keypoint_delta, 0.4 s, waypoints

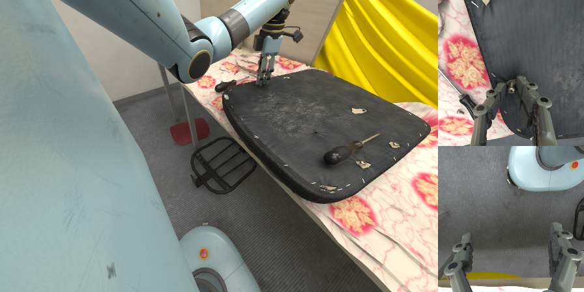R 253 361 -197, 0 100 0, -55 0 83, 104. L 158 276 539, 0 100 0, 15 0 -99, 17. Camera 1104, 0 78 62, 100 0 0

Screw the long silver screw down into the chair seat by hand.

R500500500 L500500498490500511511499493
